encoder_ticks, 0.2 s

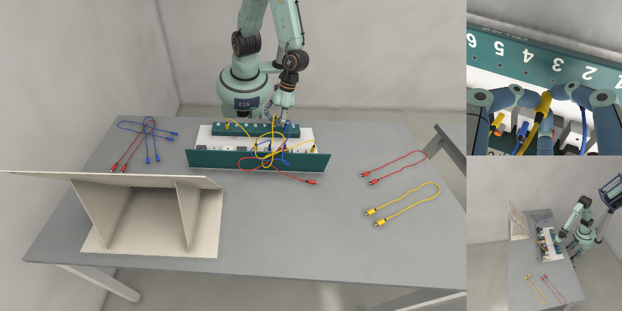R joints -17 13 122 -29 36 -22, 396 65 82, 13 -21 -97, 47 87 -12, 13, tips 0 -13 132, 15 8 142, -11 8 132. Torso joints 255. Base. Camera 1104 -176 688, -67 6 -74, 11 99 -2
1852,2200,3434,1723,2456,1795,13,0,-13,132,15,8,142,-11,8,132,255,0,0,2048

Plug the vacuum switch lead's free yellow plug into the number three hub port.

1852,2201,3436,1723,2452,1797,0,0,-10,129,15,8,142,-7,3,128,255,0,0,2048
